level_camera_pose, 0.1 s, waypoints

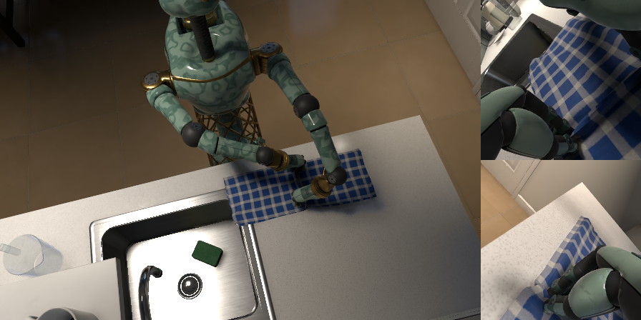R 36 1258 528, -2 100 -1, 98 2 18, 0, tips 12 32 105, 18 43 106, 1 43 105. L 54 1258 416, 2 100 0, 97 -2 24, 0, tips 13 -33 105, 18 -44 106, 3 -42 105. Camera 2182, -10 91 41, 99 11 0
R509815382498600499598502518000t500500500i500500500m500500500 L513815354502600500597498524000t500500500i500500500m500500500

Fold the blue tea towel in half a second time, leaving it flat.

R510811381499600500598501519000t505536480i498478488m503489495 L514811353501600500597499525000t505464479i498525486m501510494
